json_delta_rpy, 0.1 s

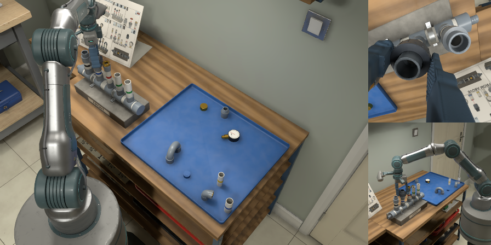R 519 427 203, 0 0 -100, 61 79 0, 56. Base. Camera -138 -607 1209, 48 40 -78, 65 -76 1

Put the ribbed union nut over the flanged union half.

{"arm": {"position": {"x": 2.2, "y": -1.7, "z": 0.0}, "rotation": {"roll": -0.1, "pitch": 0.0, "yaw": -6.0}, "grip": 0.59}}
